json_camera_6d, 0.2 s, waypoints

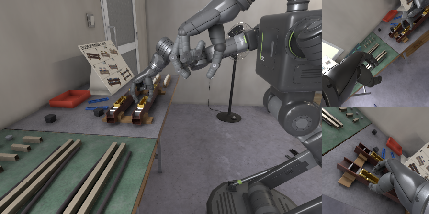R -73 -34 808, 4 93 36, -99 -2 15, 34, tips 15 22 125, 24 71 126, 7 72 125, -10 40 62, -22 39 56. L 78 -73 405, 3 92 39, 95 10 -31, 33, tips 15 -23 124, 24 -71 125, 6 -71 125, -10 -40 66, -22 -39 60. Base. Camera 1196, -3 -92 -38
{"right": {"position": [-0.073, -0.034, 0.808], "rotation": [-0.151, 0.364, -0.919, -0.988, -0.022, 0.154], "gripper": 0.034, "thumb": [0.015, 0.022, 0.125], "index": [0.024, 0.071, 0.126], "middle": [0.007, 0.072, 0.125], "ring": [-0.010, 0.040, 0.062], "little": [-0.022, 0.039, 0.056]}, "left": {"position": [0.078, -0.073, 0.405], "rotation": [0.321, -0.381, 0.867, 0.946, 0.100, -0.307], "gripper": 0.033, "thumb": [0.015, -0.023, 0.124], "index": [0.024, -0.071, 0.125], "middle": [0.006, -0.071, 0.125], "ring": [-0.010, -0.040, 0.066], "little": [-0.022, -0.039, 0.060]}, "base": [0.000, 0.000, 0.000]}

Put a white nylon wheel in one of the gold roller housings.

{"right": {"position": [-0.071, -0.054, 0.810], "rotation": [-0.151, 0.364, -0.919, -0.988, -0.023, 0.153], "gripper": 0.029, "thumb": [0.015, 0.027, 0.125], "index": [0.024, 0.066, 0.126], "middle": [0.007, 0.067, 0.125], "ring": [-0.010, 0.040, 0.066], "little": [-0.021, 0.039, 0.060]}, "left": {"position": [0.078, -0.073, 0.405], "rotation": [0.321, -0.381, 0.867, 0.947, 0.101, -0.306], "gripper": 0.034, "thumb": [0.015, -0.022, 0.124], "index": [0.024, -0.071, 0.125], "middle": [0.006, -0.072, 0.125], "ring": [-0.010, -0.040, 0.066], "little": [-0.021, -0.039, 0.060]}, "base": [0.000, 0.000, 0.000]}
